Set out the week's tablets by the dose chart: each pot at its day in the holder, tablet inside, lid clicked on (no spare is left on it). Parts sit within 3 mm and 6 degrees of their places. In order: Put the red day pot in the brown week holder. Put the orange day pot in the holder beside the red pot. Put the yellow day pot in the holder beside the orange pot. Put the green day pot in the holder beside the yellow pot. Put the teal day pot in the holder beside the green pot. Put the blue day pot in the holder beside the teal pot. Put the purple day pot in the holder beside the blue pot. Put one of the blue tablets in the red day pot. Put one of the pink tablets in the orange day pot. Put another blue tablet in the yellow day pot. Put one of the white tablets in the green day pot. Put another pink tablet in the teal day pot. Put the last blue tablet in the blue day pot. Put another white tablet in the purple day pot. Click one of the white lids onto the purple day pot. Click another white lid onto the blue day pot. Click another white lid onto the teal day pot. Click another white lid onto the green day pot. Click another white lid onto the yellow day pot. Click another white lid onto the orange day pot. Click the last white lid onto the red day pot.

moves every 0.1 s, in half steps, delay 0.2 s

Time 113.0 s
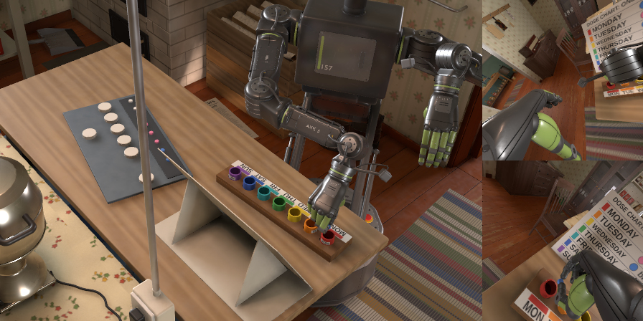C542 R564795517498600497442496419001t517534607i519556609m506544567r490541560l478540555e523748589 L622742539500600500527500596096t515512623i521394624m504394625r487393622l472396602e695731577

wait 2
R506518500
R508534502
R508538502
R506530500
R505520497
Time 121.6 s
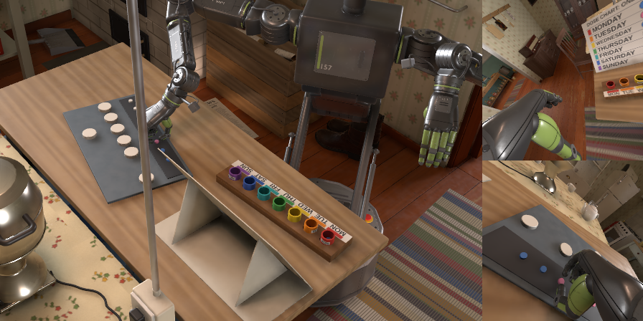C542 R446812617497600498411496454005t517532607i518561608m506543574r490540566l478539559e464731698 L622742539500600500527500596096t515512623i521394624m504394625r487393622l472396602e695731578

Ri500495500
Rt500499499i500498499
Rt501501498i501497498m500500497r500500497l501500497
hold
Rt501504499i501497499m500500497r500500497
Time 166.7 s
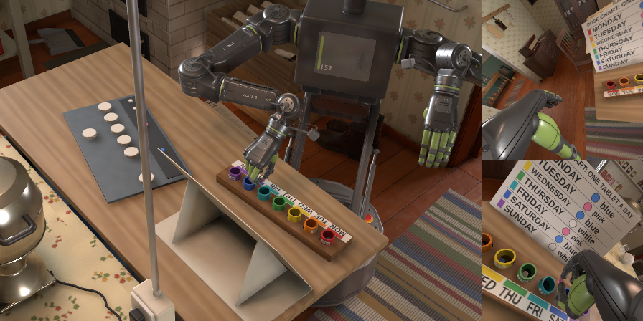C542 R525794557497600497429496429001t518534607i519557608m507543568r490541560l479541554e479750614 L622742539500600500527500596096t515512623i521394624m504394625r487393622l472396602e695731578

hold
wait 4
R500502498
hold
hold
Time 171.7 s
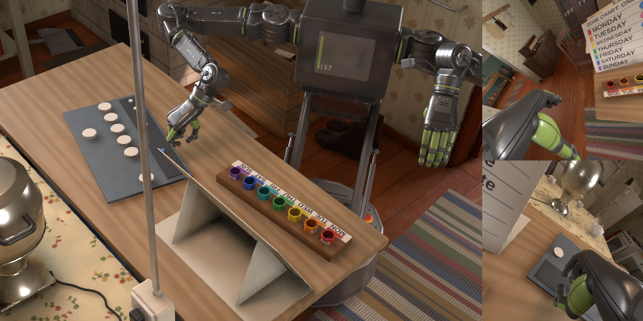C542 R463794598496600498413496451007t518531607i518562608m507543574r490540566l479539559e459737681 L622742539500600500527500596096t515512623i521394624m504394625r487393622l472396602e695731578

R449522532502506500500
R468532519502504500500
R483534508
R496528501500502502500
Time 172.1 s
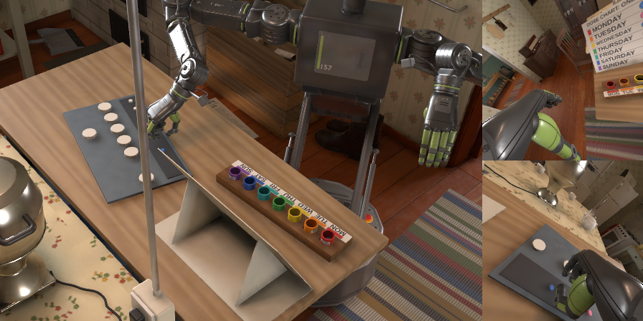C542 R451799606497600499411496455007t518531607i518562608m507543574r490540566l479539559e461734690 L622742539500600500527500596096t515512623i521394624m504394625r487393622l472396602e695731578

R500516498
R503506497500500500500
hold
hold
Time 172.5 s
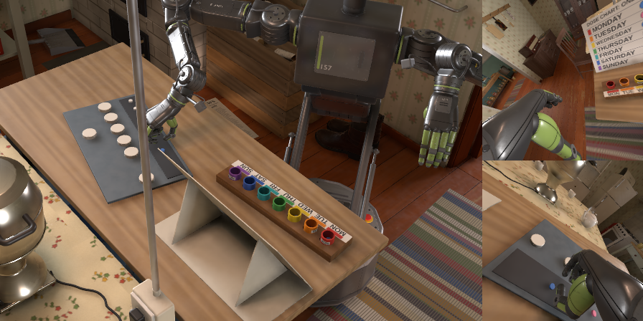C542 R450803607496600498411496455007t518531607i518562608m507543574r490540566l479539559e461734690 L622742539500600500527500596096t515512623i521394624m504394625r487393622l472396602e695731578

hold
hold
hold
R501498496
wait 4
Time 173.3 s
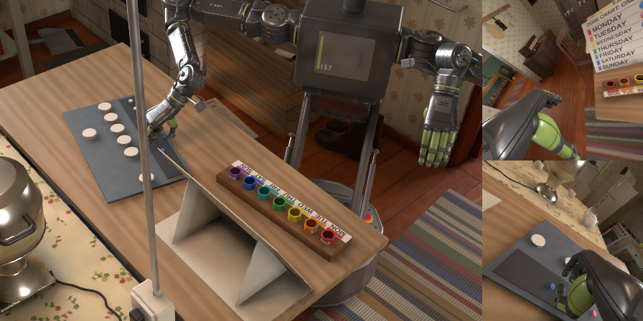C542 R450802606496600498411496455007t518531607i518562608m507543574r490540566l479539559e461734690 L622742539500600500527500596096t515512623i521394624m504394625r487393622l472396602e695731578

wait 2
R502522500
R504544501
R504546501
R502536499
R502524499
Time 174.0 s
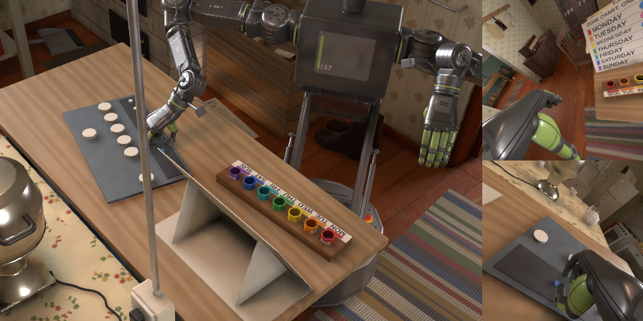C542 R451809607496600499411496455007t518531607i518562608m507543574r490540566l479539559e460735688 L622742539500600500527500596096t515512623i521394624m504394625r487393622l472396602e695731578

R500512498
R500506498
hold
hold
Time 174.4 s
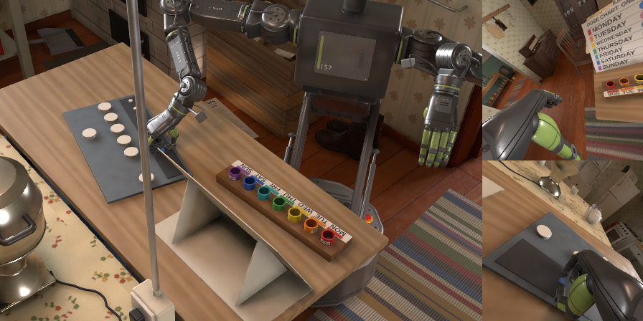C542 R451812607496600498411496455007t518531606i518562608m507543574r490540566l479539559e460736687 L622742539500600500527501596096t515512623i521394624m504394625r487393622l472396602e695731578

R500500498
R502494499t500500501
R503494497
hold
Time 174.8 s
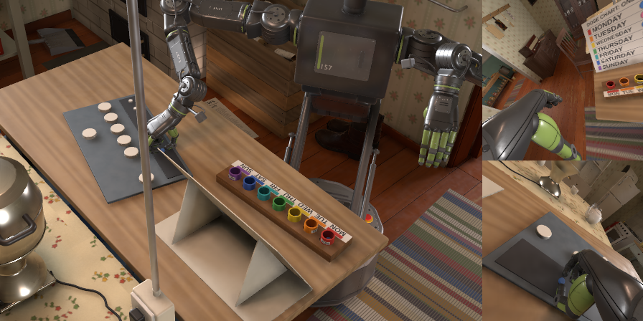C542 R451812607496600499411496455007t518531606i518562608m507543574r490540566l479539559e460736687 L621742539500600500527500596096t515512623i521394624m504394625r487393622l472396602e695731578

hold
hold
Rt500505500i501495500
hold
Ri501495500
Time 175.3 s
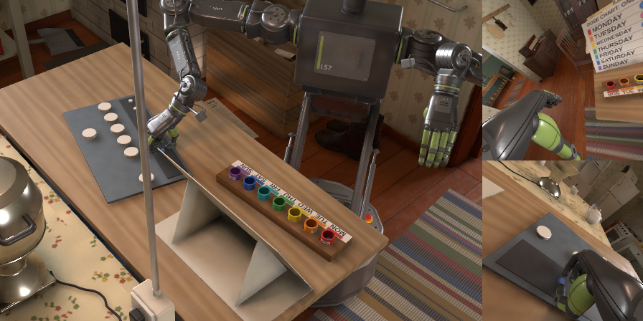C542 R451812607496600498411496455007t518532607i518562608m507543574r490540566l479539559e460736687 L622742539500600500527500596096t515512623i521394624m504394625r487393622l472396602e695731578

Rt500500499i500497500
Ri500498498r500500499
Rt500501498i500497498m500500497r500500497l500500498
hold
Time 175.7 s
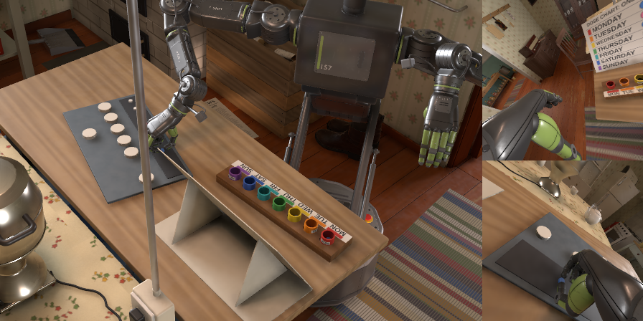C542 R451811607496600498411496455001t518535607i519558608m507543574r490540566l479539559e460736687 L622742539500600500527500596096t515512623i521394624m504394625r487393622l472396602e695731578

Rt500503498i500497499m500500497r500500497l500500497
Rt500503499m500500497r500500497
Rt500502500i500498500m500500497l500500498
Rr500501498l500501498
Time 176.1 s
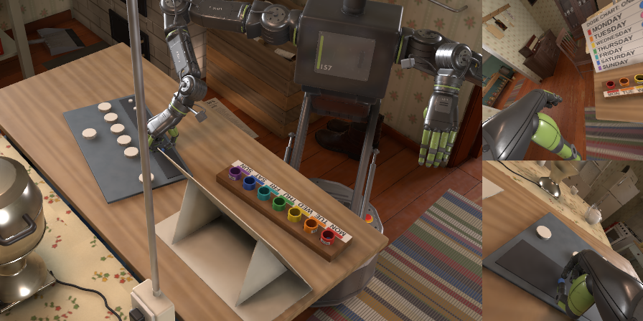C542 R451812607496600498411496455001t517534606i518557607m507543571r490540563l479539556e460736687 L622742539500600500527500596096t515512623i521394624m504394625r487393622l472396602e695731578

R500498498l500501499
R500494498
R500484498
R503470497t501503499i501497499
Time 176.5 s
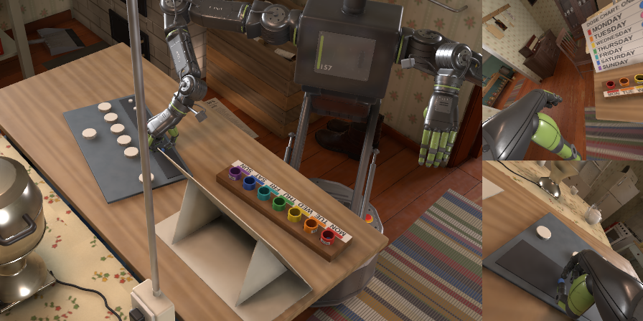C542 R451811607496600498411496455001t517534607i518557608m507543568r490541560l478540555e460736688 L622742539500600500527500596096t515512623i521394624m504394625r487393622l472396602e695731578

R508460494500496500500
R520452486500494500500
R537446476500492500500
R562458460502490500500
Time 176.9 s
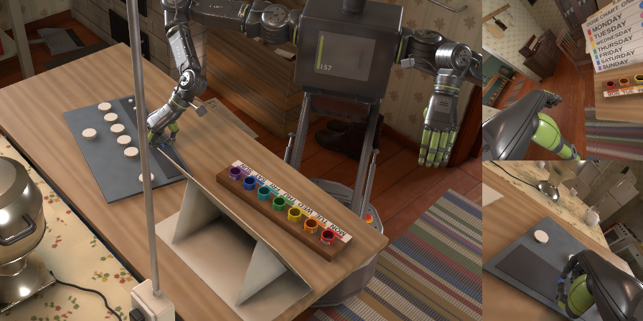C542 R452804606496600498411496454001t518534607i519557608m507543568r490541560l478540555e461734689 L622742539500600500527500596096t515512623i521394624m504394625r487393622l472396602e695731578

R582474446502488500500
R591488441500488500500
R593494441500488500500e489520423
R593496441500486500500e494512416
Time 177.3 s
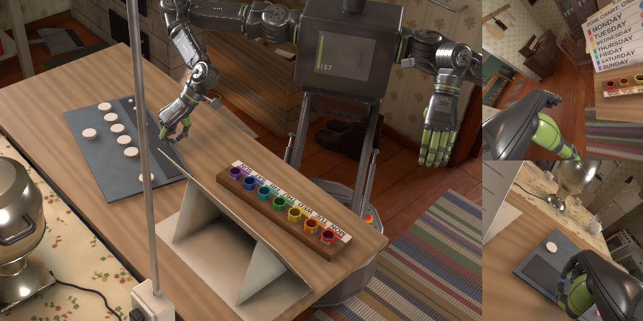C542 R466796597496600498415496447001t518534607i519557609m507543568r490541560l478540555e458739677 L622742539500600500527500596096t515512623i521394624m504394625r487393622l472396602e695731578

R591496441500486500500i500497498e502516412
R593498441500488498500m500501499r499501500e512522404
R593498441500488498500e518518404
R593496441500488500500r500501499l500500499
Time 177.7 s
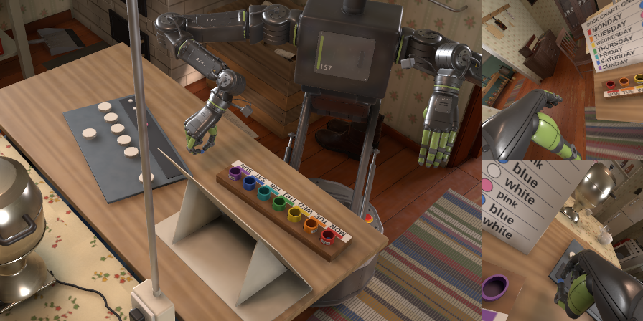C542 R486795585497600497421496439001t518534607i519557608m507543568r490541560l478540555e459744655 L622742539500600500527500596096t515512623i521394624m504394625r487393622l472396602e695731578

R591498442500488500500t500504498i501496498
R581498448500488500500m500500499
R567498457500490500500
R547498469
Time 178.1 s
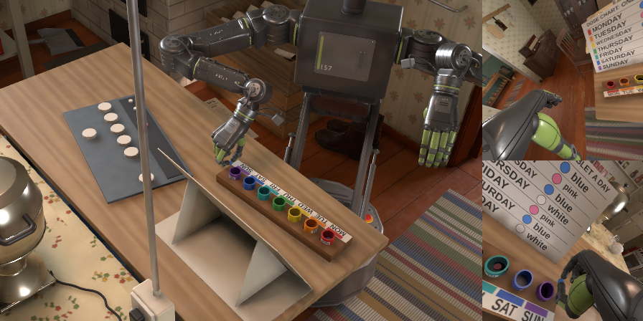C542 R506794573497600497427496432001t518534607i519557608m507544567r490542559l478540554e466747633 L622742539500600500527500596096t515512623i521394624m504394625r487393622l472396602e695731578

R530500479
R517500488t500503498i500497498
Rt500502499m500500501
Rr500500501l501500501
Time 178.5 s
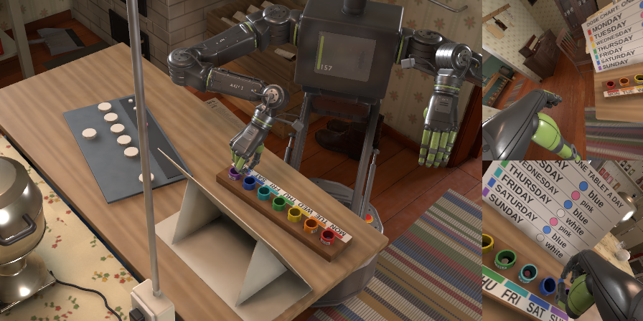C542 R516794567497600497429496430001t518534607i519557608m507544566r490542559l478540554e470749625 L622742539500600500527500596096t515512623i521394624m504394625r487393622l472396602e695731578

Rt500503499
Rm500500501
hold
hold
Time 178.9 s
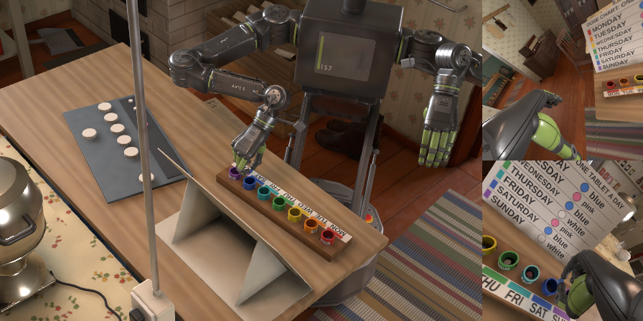C542 R516794567497600497429496430001t518534607i519556608m507544567r490542560l479540555e470749625 L622742539500600500527500596096t515512623i521394624m504394625r487393622l472396602e695731578

hold
R500520498
R500536498
R500538498e495508511
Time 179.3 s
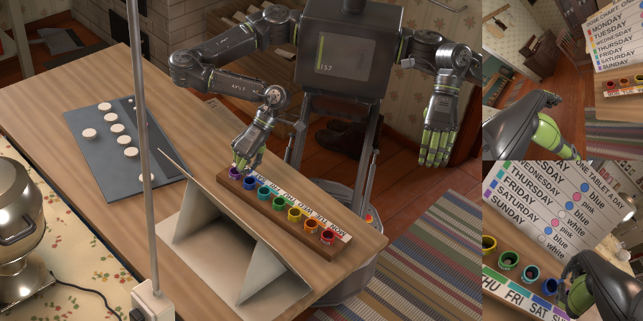C542 R516795567497600497429496430001t517534607i519556608m507544568r490542560l479540555e470750625 L622742539500600500527500596096t515512623i521394624m504394625r487393622l472396602e695731578

R501530496
R501520496
R502512499
hold
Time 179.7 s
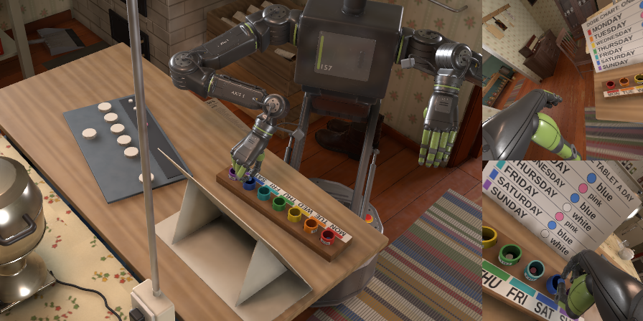C542 R516802567497600497429496430001t517534607i519556608m507544568r490542560l479540555e471752626 L622742539500600500527500596096t515512623i521394624m504394625r487393622l472396602e695731578

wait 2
Rt500502499i500499499
Rt500499500i500499500
Rt500498500i500502500
Rt500495501i499505500
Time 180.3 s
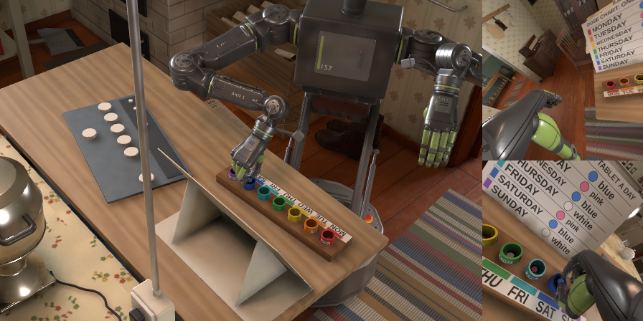C542 R516802567497600497429496430002t517534607i519557608m507544568r490542560l479540555e471752626 L622742539500600500527500596096t515512623i521394624m504394625r487393622l472396602e695731578

Rt500498500i499506500m500500502r500500501l500500501
Rr500499503l500499502
Rm500499505r500498503l500499504
Rr500499503l500499503
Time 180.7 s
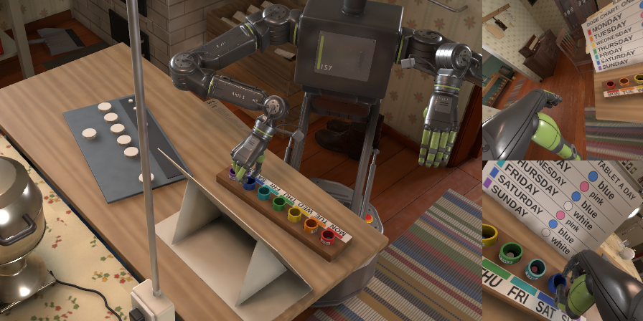C542 R516802567497600497429496430007t517531607i518562608m507544569r490541562l479540556e471752626 L622742539500600500527500596096t515512623i521394624m504394625r487393622l472396602e695731578

R501496496m499500504
R500488498r500500502l500500501
R500476500
R495466503
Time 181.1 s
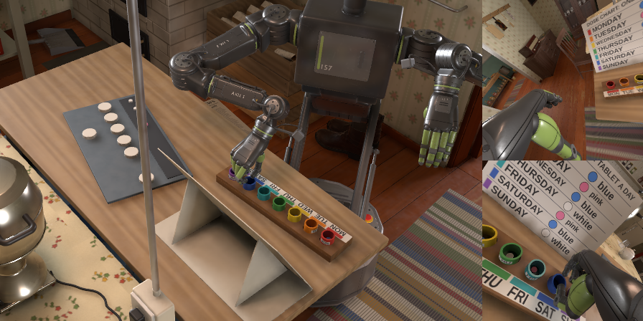C542 R516801567497600497429496430007t517531607i518563608m506543574r490540565l479539559e471751626 L622742539500600500527500596096t515512623i521394624m504394625r487393622l472396602e695731578

R480466514500504500500
R459478531500506500500
R439490546500508500500
R423498559502508500500
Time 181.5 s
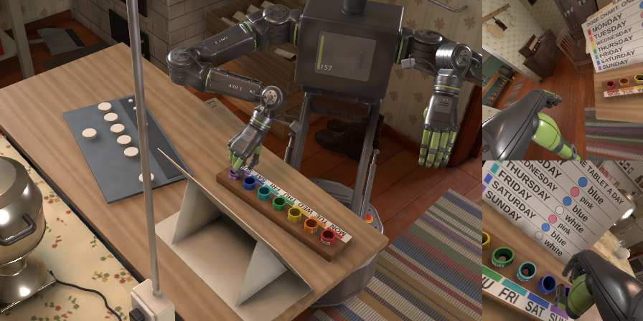C542 R511795571497600497427496431007t517531607i518563608m506543574r490540565l479539559e467748631 L622742539500600500527500596096t515512623i521394624m504394625r487393622l472396602e695731578

R417500566502510500500
R417500566500510500500e468470626
R417500566500510500500e476464634
R417500566500510500500
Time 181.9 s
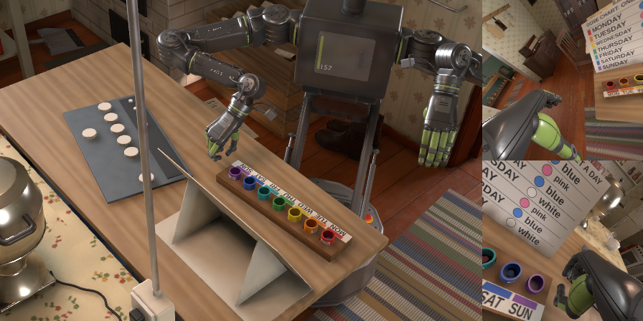C542 R493794585497600497423496437007t517531607i518563608m506543574r490540565l479539559e459744654 L621742539500600500527500596096t515512623i521394624m504394625r487393622l472396602e695731578

R419500568502510500500
R420500571502510500500
R420500571500510500500
R422500573500510500500
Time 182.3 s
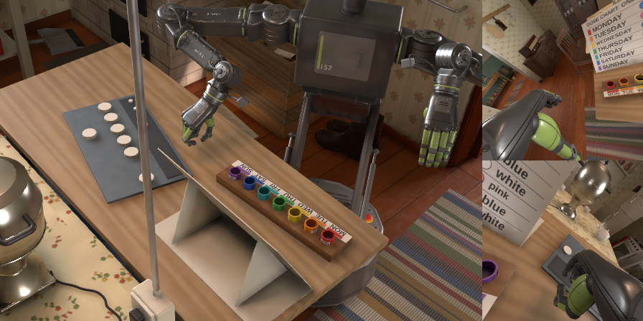C542 R474794601497600498418496443007t517531607i518563608m506543574r490540565l479539559e459737681 L622742539500600500527500596096t515512623i521394624m504394625r487393622l472396602e695731578

R426500574502510500500
R427500576502510500500
R427500578500510500500e557468601
R430500579500510502500e559472591
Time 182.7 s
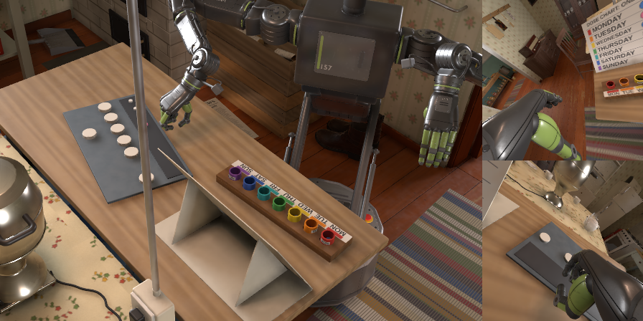C542 R457794618497600498414496449007t517531607i518563608m506543574r490540565l479539559e467729704 L622742539500600500527500596096t515512623i521394624m504394625r487393622l472396602e695731578

R432498580500510502500e560474579
R432500582502510500500
R434500582500510500500
R434500582500510500500
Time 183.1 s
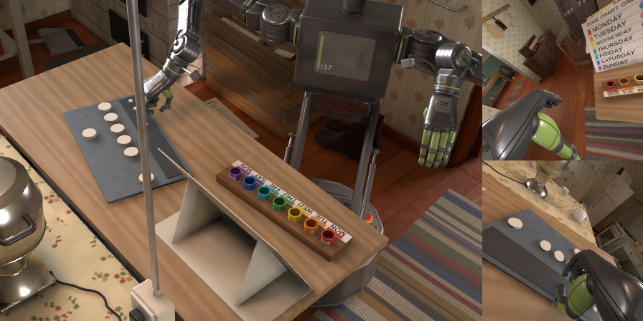C542 R442794636496600498411496455007t517531607i518563608m506543574r490540565l479539559e478724719 L622742539500600500527500596096t515512623i521394624m504394625r487393622l472396602e695731578

R437504577500510500500
R446510567502508500500
R461520548502506500500e515502514
R479534528
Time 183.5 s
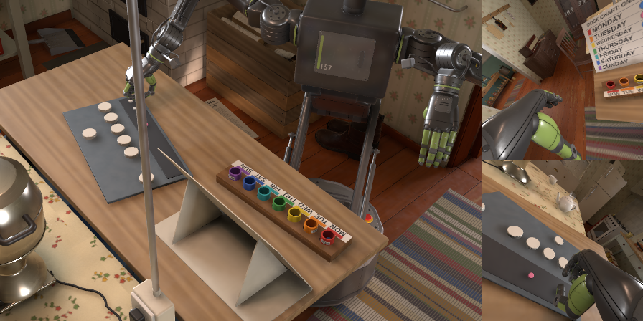C542 R428795653496600498408496462007t517531607i518563608m506543574r490540565l479539559e486719726 L622742539500600500527500596096t515512623i521394624m504394625r487393622l472396602e695731578

R489534512500502502500
R497528503
R502516499
hold
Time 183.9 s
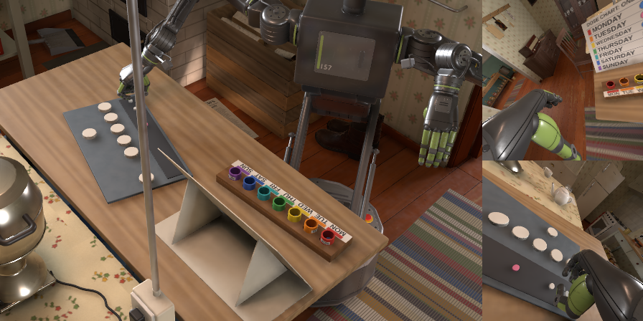C542 R424802658496600499407496463007t517531607i518563608m506543574r490540565l479539559e486722726 L622742539500600500527500596096t515512623i521394624m504394625r487393622l472396602e695731578

hold
R501500496
hold
hold
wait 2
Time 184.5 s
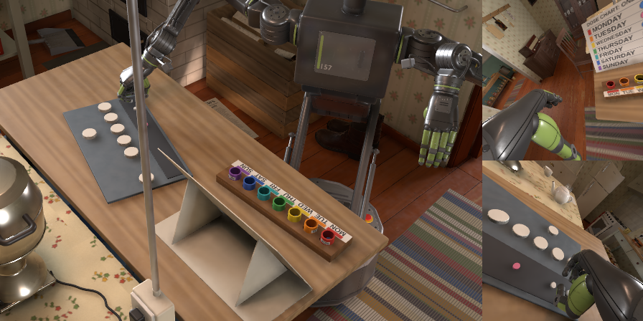C542 R425803658496600499407496463007t517531607i518563608m506543574r490540565l479539559e485723726 L622742539500600500527500596096t515512623i521394624m504394625r487393622l472396602e695731578

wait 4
R500520498
R500540498
R500544498
R500534500
R502522499
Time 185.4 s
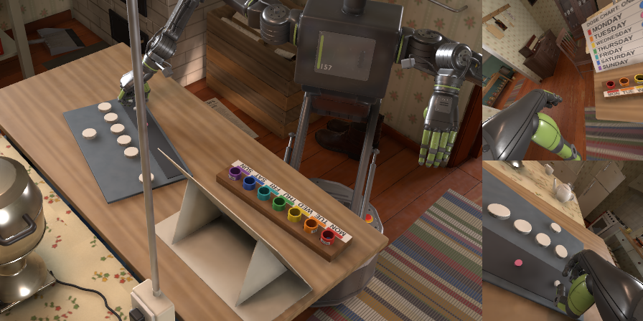C542 R424810658496600499407496463007t517531607i518563608m506543574r490540565l479539559e484726725 L622742539500600500527500596096t515512623i521394624m504394625r487393622l472396602e695731578

R502510499
R502506499
hold
Ri500499500
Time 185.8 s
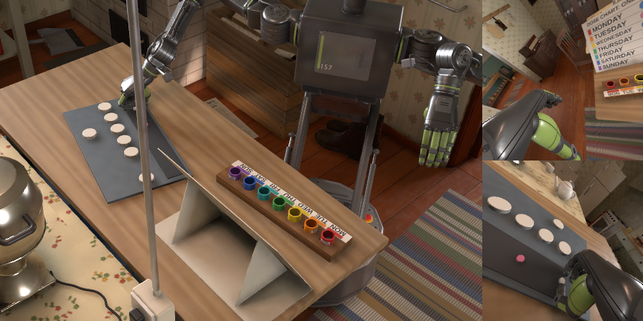C542 R424812658496600498407495463006t517532606i518563608m506543574r490540565l479539559e483727724 L622742539500600500527501596096t515512623i521394624m504394625r487393622l472396602e695731578

hold
hold
R502498499t501499501
R505492497
hold
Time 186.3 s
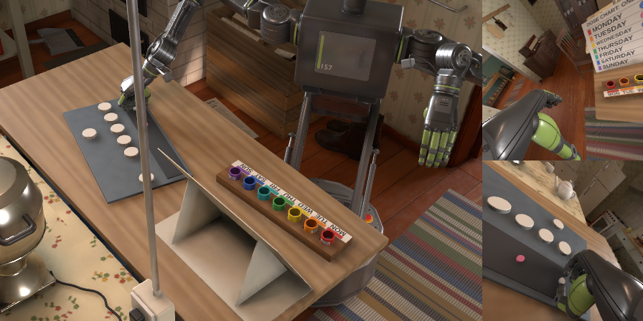C542 R424812658496600498407496463007t517532606i518563608m506543574r490540565l479539559e483727724 L622742539500600500527500596096t515512623i521394624m504394625r487393622l472396602e695731577

hold
hold
Rt499500500
Rt500505500i501495500
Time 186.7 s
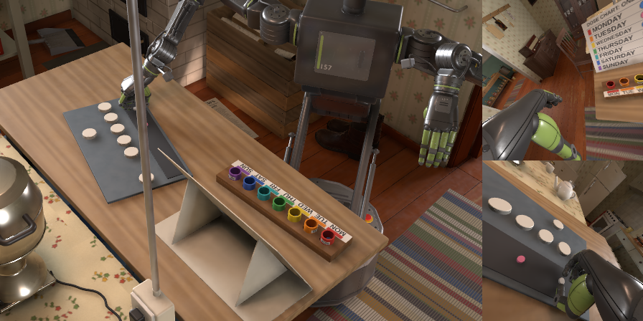C542 R425811658496600499407496463007t518531607i518563608m506543574r490540565l479539559e483727725 L622742539500600500527500596096t515512623i521394624m504394625r487393622l472396602e695731578

hold
Rt500504500i501495500
Ri500495500
Rt500498499i500499499
Rt500501498i500497498m500500498r500501498l500500498
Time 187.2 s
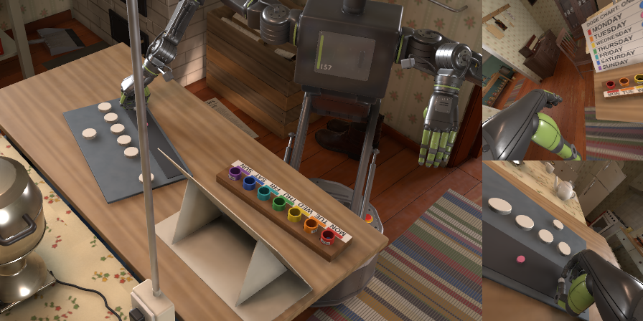C542 R425811658496600499407496463001t518535607i519558608m506544574r490540565l479539559e483727725 L622742539500600500527500596096t515512623i521394624m504394625r487393622l472396602e695731578

Rm500500497r500500497
Rt500503499i500496499m500500497l501500497
Rm500500497r500500497
Rm500500497r500500497l501501498
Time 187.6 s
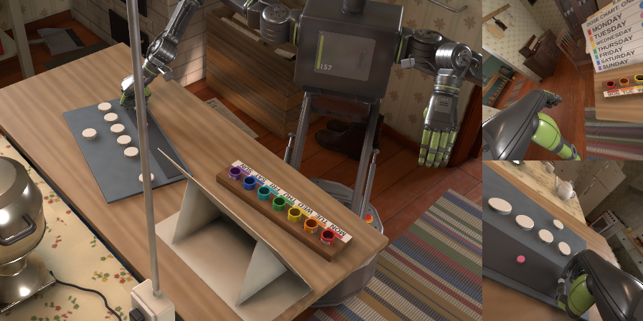C542 R425811658496600499407496463002t518534606i518557608m506544572r491540563l478539557e483727725 L622742539500600500527500596096t515512623i521394624m504394625r487393622l472396602e695731578

Rm500500497l500501498
R502498499m500500497r499501498
R502492499
R501484496
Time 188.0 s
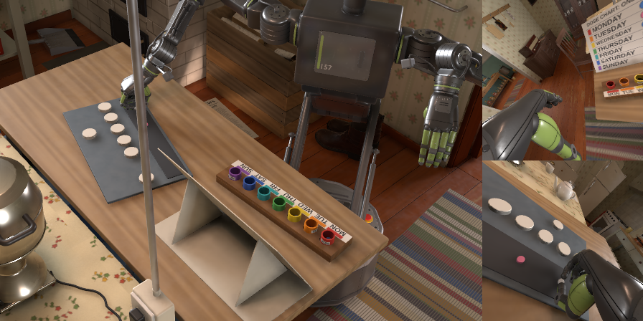C542 R425811658496600499407496463001t518534607i518556608m506544568r491540560l479540555e483726725 L622742539500600500527500596096t515512623i521394624m504394625r487393622l472396602e695731578

R503470495
R506458491500498500500i501497498m500501499r500501499l500501499
R516450479500496500500
R528446462500494500500
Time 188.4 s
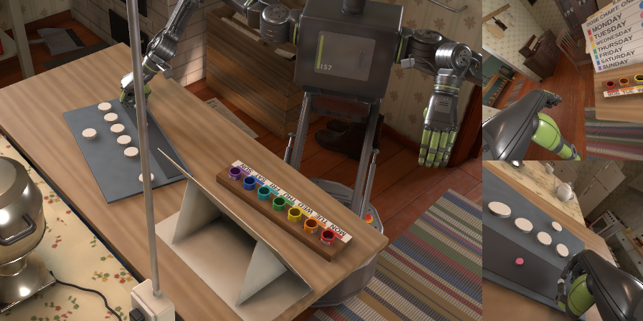C542 R425806658496600499407496463001t518534607i518556608m506544567r490541559l479540554e485723726 L622742539500600500527500596096t515512623i521394624m504394625r487393622l472396602e695731578

R547460438500492498500e495498495
R562478419500492498500e479514484
R568490410500492500500e466520471
R569494408500492500500e460520463
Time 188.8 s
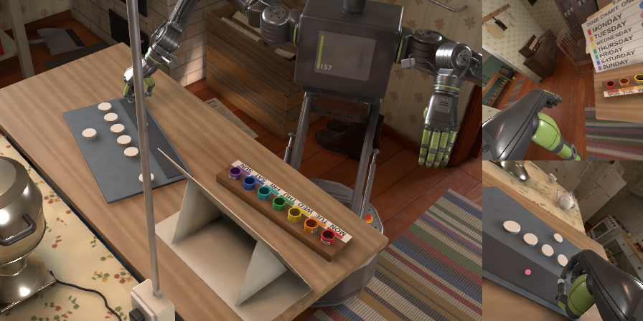C542 R433797648497600498409496459002t518534607i519556608m506545566r490542559l478541553e483723723 L622742539500600500527500596096t515512623i521394624m504394625r487393622l472396602e695731578

R570498410500490500500e456520452
R573498413500490500500e456524446
R575498416500492500500
R577498416500492500500
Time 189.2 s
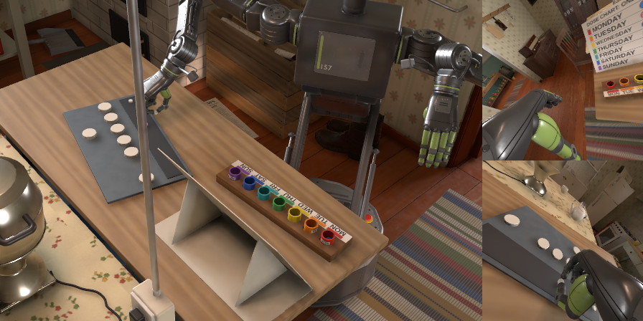C542 R448796629496600498412496453002t518534607i519556608m506545566r490542559l478541553e472728712 L622742539500600500527500596096t515512623i521394624m504394625r487393622l472396602e695731578

R581496417500490500500
R582498420500490498500
R584498422500490498500
R585498425502492500500
